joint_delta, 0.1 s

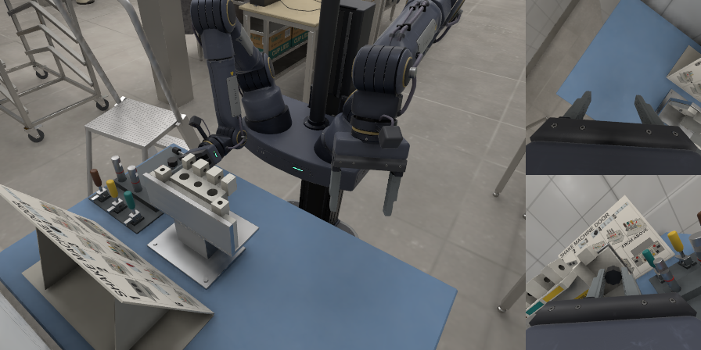R joints -31 51 -12 125 -157 82 -161, 551 -73 129, 100 0 -1, 0 -84 -54, 29. L joints -12 10 -18 83 -26 68 28, 496 368 267, 29 17 -94, 50 -86 0, 80. Torso joints 499. Base. Camera 942 491 710, -60 -45 -66, -60 80 0

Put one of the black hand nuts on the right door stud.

R484503480492504487512472 B500500500
